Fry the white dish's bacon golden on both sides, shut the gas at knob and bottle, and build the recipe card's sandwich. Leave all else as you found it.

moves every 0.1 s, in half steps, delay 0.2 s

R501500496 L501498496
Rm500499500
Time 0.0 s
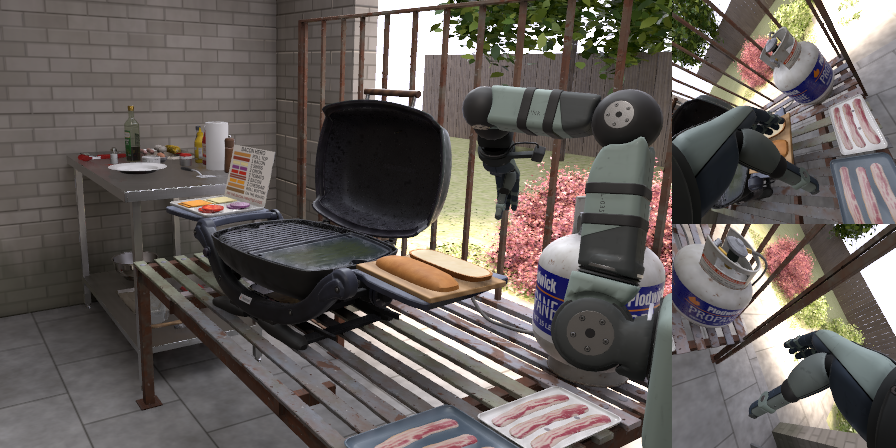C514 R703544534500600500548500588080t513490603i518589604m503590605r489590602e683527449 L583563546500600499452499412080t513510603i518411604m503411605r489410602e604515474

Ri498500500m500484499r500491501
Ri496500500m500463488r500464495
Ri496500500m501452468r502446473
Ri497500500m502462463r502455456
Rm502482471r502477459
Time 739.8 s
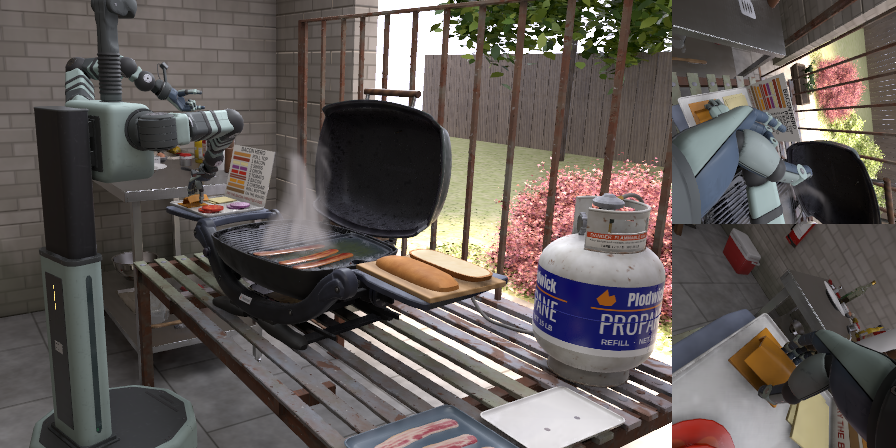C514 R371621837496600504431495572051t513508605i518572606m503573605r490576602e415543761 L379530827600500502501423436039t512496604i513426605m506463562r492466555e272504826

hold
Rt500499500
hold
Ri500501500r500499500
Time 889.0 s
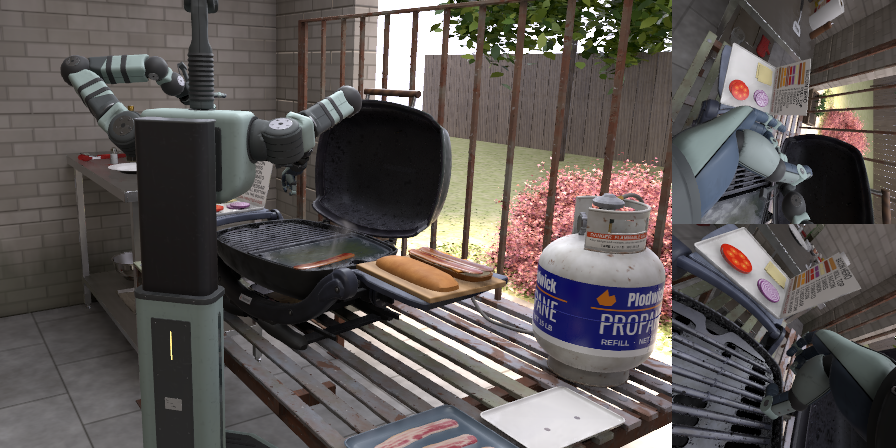C514 R450604794500600501455499590030t513509591i513569591m505536562r491534555e500521724 L396530775583500556535423447039t512496604i513426605m506463562r492466555e306504716

B524536558
B521530549
B517524539
B513517529
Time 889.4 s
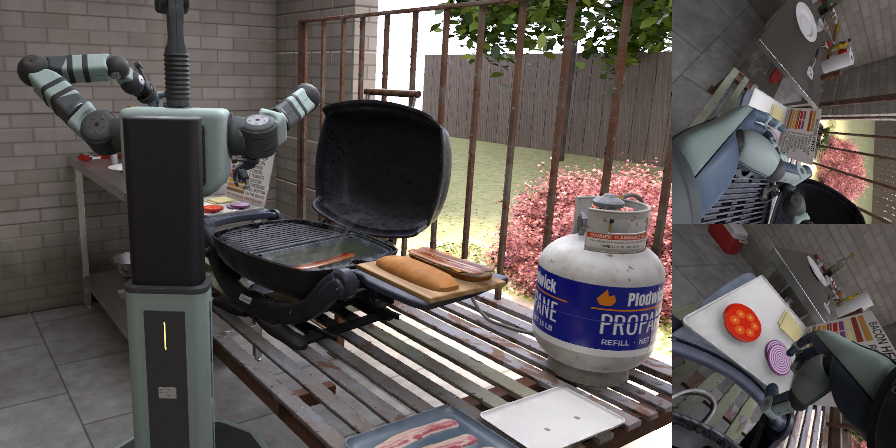C514 R406604813500600501439499579030t513509591i513569591m505536562r491534555e472521752 L356530784571500571545423455039t512496604i513426605m506463562r492466555e282504709

B508510518
hold
hold
hold
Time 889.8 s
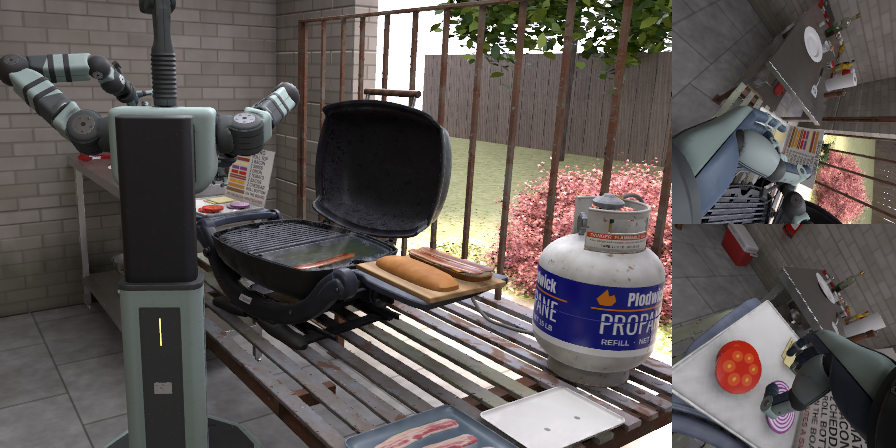C514 R396604816499600501435499576030t513509591i513569591m505536562r491534555e462521760 L348529785567500574547423457039t512496604i513426605m506463562r492466555e275504706

hold
hold
hold
hold
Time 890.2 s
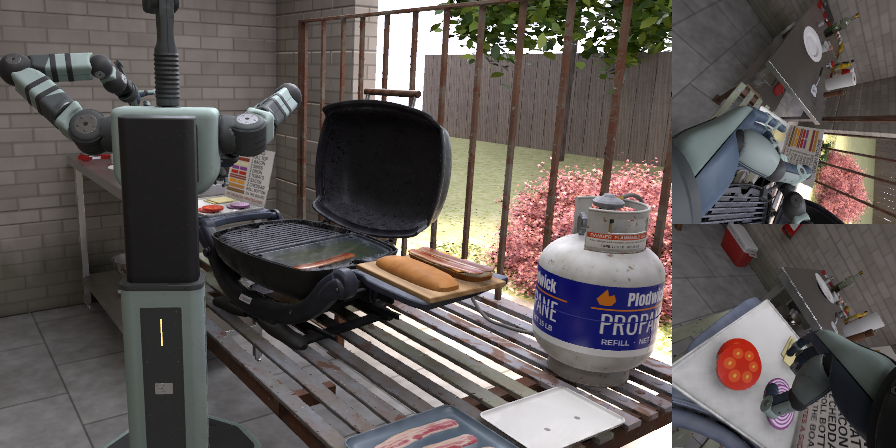C514 R396604816499600501435499576030t513509591i513569591m505536562r491534555e462521760 L349529785567500574547423457039t512496604i513426605m506463562r492466555e275505706

hold
hold
hold
hold
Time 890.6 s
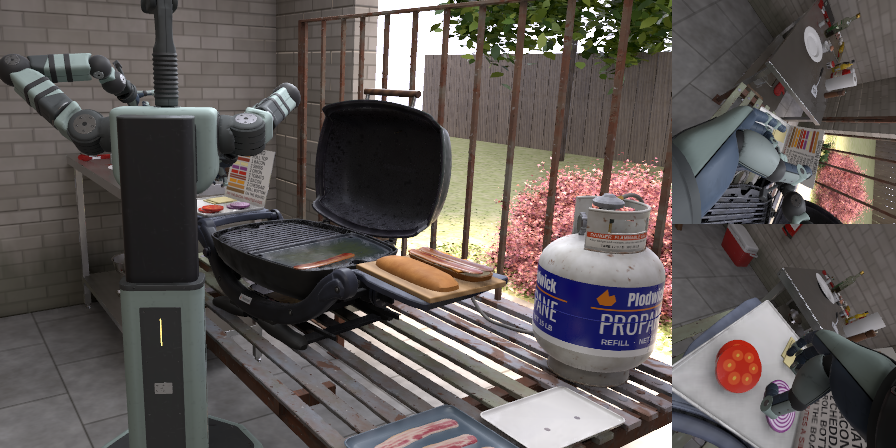C514 R396604816499600501435499576030t513509591i513569591m505536562r491534555e462521760 L349529785567500574547423457039t512496604i513426605m506463562r492466555e275505706

Rt500497504i500507503m500502505r500499502
Rt501486509i501521505m499513523r500500513
Rt501474508i503530502m498543535r498523537
Rt500466498i505533496m498562527r498557539
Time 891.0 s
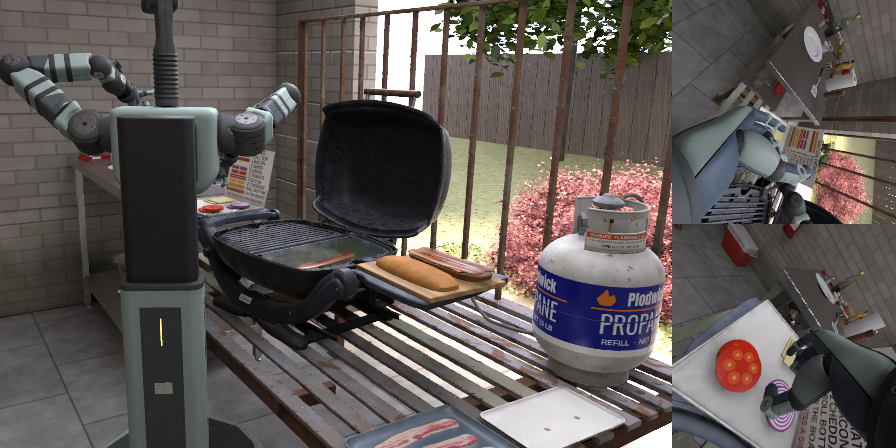C514 R396604816499600501435499576046t514502597i513581596m504541576r491533562e462521760 L349529785567500574547423457039t512496604i513426605m506463562r492466555e275505706

Rt499471490m499560509r497571521
Ri503512495m500537495r500555500
Rm500519493r501527492
Ri500502499m500508496r501513493
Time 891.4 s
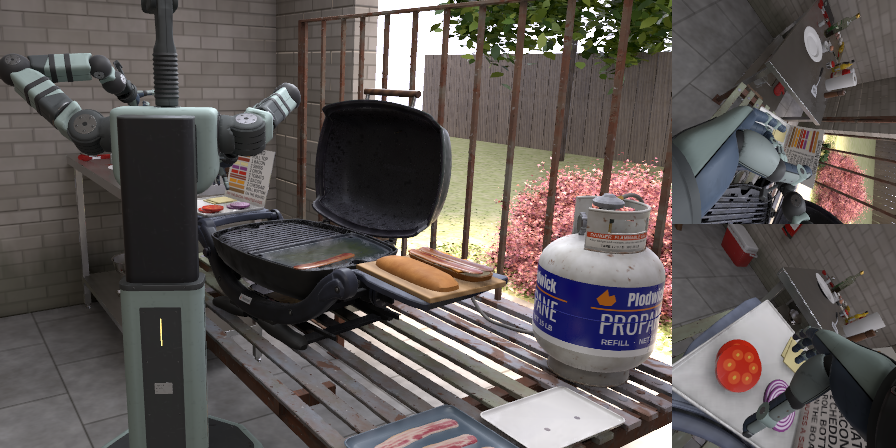C514 R396604816499600501435499576080t513471592i518608591m503602595r489598595e462521760 L349529785567500574547423457039t512496604i513426605m506463562r492466555e275505706

R500500498500502500500t500502502i500499502m500499502r500502501
R499504496500508500500t500506505i500495505m500493506r500495505
R497508496500518500500t500509507i500491507m500489508r500490508
R493512495500526500500t500511508i500489508m500489508r500488508
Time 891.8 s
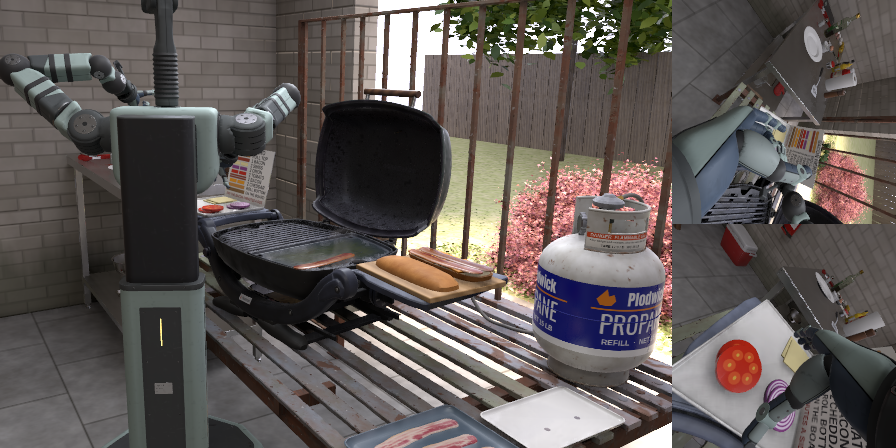C514 R396605816499600501438499578080t513471591i518609592m503606594r489606592e461521760 L349529785567500574547423457039t512496604i513426605m506463562r492466555e275505706

R491514495500532500500t500509506i500488508m500494504r500494504
R491516495502534500500i500493504m500495503r500494503
R491516495502536500500t500505502i500494503m500496502
R491518493500536500500m500499500
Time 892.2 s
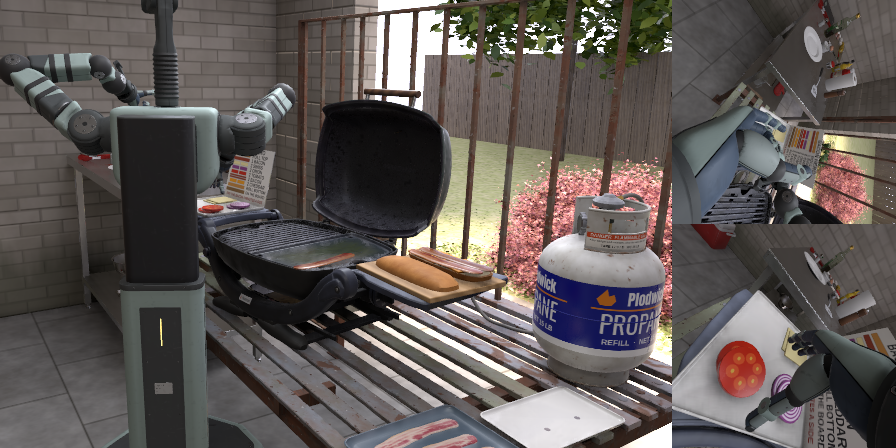C514 R394608816500600502457498590080t513482599i518596601m503597601r490596599e456522762 L349529785567500574547423457039t512496604i513426605m506463562r492466555e275505706

R491518493500536502500t500506502i500490504m500495502
R493516495500536502500t500495498i500499501m500499501
R493516495500534500500t500499500
R493520493500534500500t500505501i500499500m500499500
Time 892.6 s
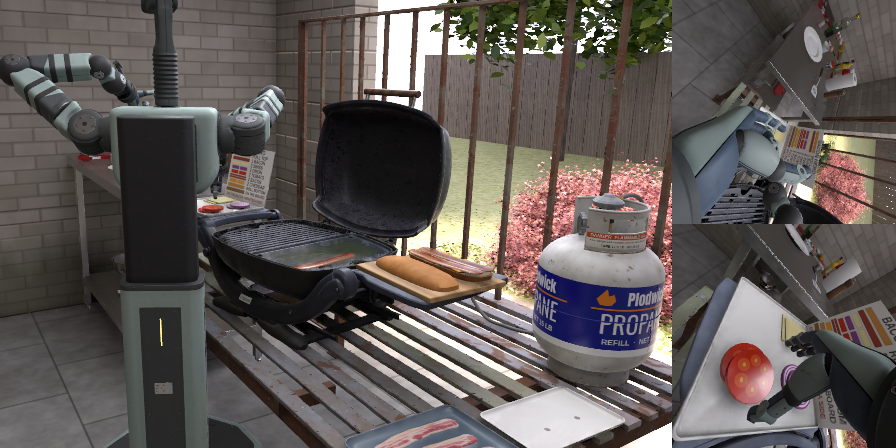C514 R392612815499600502483498598080t513486601i518589604m503593603r490594600e447524764 L349529785567500574547423457039t512496604i513426605m506463562r492466555e275505706

R493522495500532500500t500524505i500488503m500493501
R495528495500522500500t500502501i500501500m500499500
R497530496500512500500t500495499i500505498m500502500
R502530498e491530506
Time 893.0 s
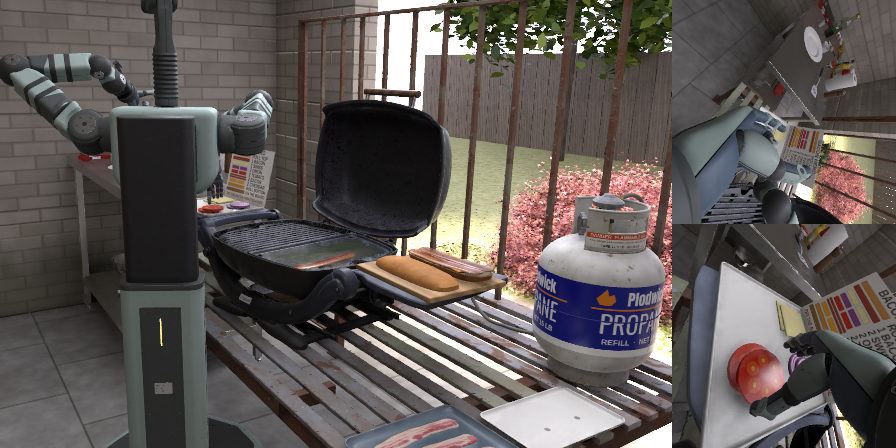C514 R390618814500600502506498600080t513495604i518587605m503590604r490594600e438528766 L348529785567500574547423457039t512496604i513426605m506463562r492466555e275504706

R504526497
R504514497
hold
hold
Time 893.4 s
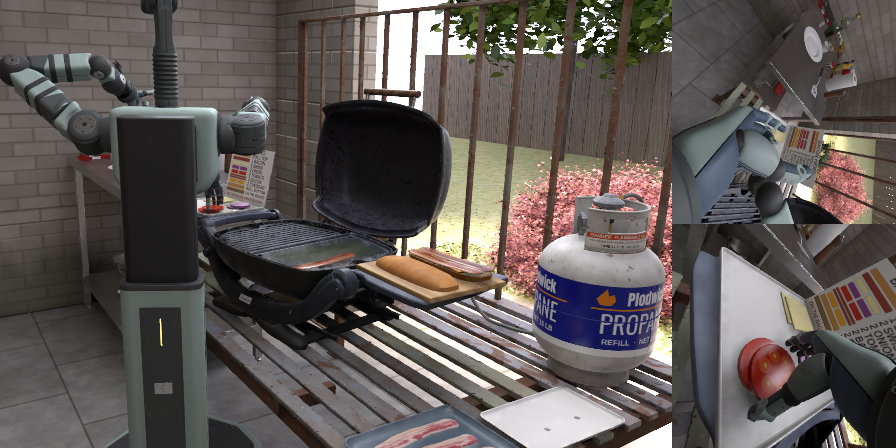C514 R390623814500600501507499600080t513486601i518593602m503593604r490594600e436533767 L349529785567500574547423457039t512496604i513426605m506463562r492466555e275505706

Rt500501501m500498501r500499501
Rt500504502i500497502m500495501r500497502
R502500500t500505502r500496502
Rt500506502i500496502m500495501r500495501
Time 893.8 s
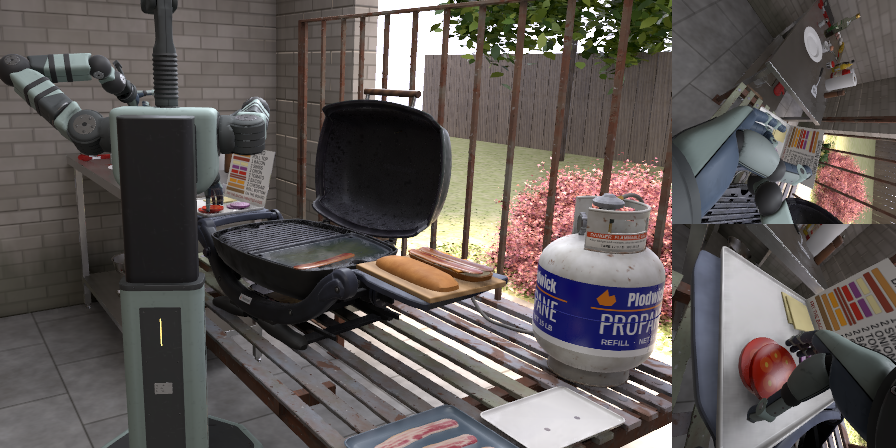C514 R390623814500600502507498600080t513487602i518592603m503590604r490592601e436533767 L348529785567500574547423457039t512496604i513426605m506463562r492466555e275505706

Ri500495502r500495501
Rm500494501r500495500
Rm500494500r500494500
Ri500497501r500495500
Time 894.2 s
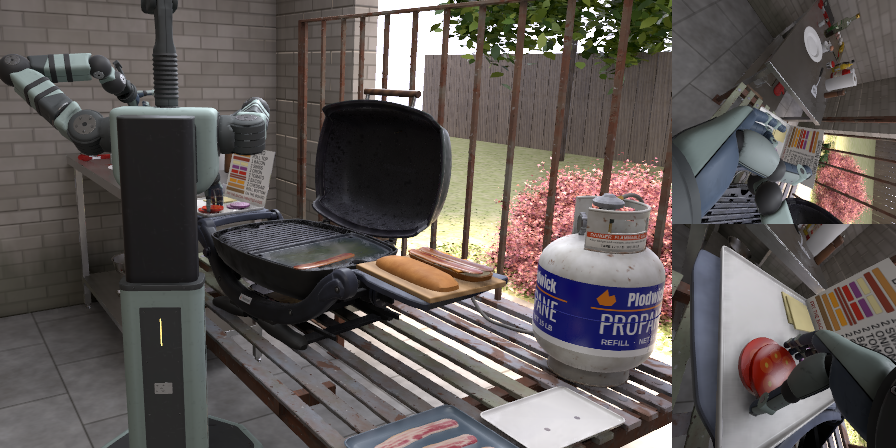C514 R390623814500600501507499600080t513492604i518587605m503586605r490587602e436533767 L348529785567500574547423457039t512496604i513426605m506463562r492466555e275505706

Rt500503501i500494501m500495500r500494500
Ri500495500m500501500r500494500
Rt500503501r500495500
Rt500507501i500502500m500498500r500499500
